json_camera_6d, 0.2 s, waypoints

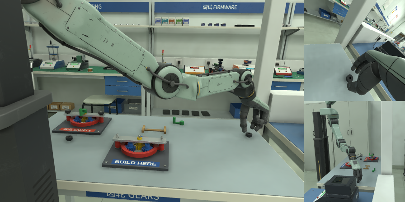R 427 116 932, -2 96 29, 91 -11 41, 39, tips 20 27 148, 30 85 150, 8 86 150, -13 48 80. Base. Camera 415, 2 -96 -29
{"arm": {"position": [0.427, 0.116, 0.932], "rotation": [-0.424, -0.268, 0.865, 0.906, -0.107, 0.410], "gripper": 0.039, "thumb": [0.020, 0.027, 0.148], "index": [0.030, 0.085, 0.150], "middle": [0.008, 0.086, 0.150], "ring": [-0.013, 0.048, 0.080]}, "base": [0.000, 0.000, 0.000]}

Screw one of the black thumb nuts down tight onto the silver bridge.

{"arm": {"position": [0.428, 0.129, 0.936], "rotation": [-0.424, -0.268, 0.865, 0.906, -0.107, 0.411], "gripper": 0.039, "thumb": [0.020, 0.027, 0.148], "index": [0.030, 0.085, 0.150], "middle": [0.008, 0.086, 0.150], "ring": [-0.013, 0.048, 0.080]}, "base": [0.000, 0.000, -0.001]}
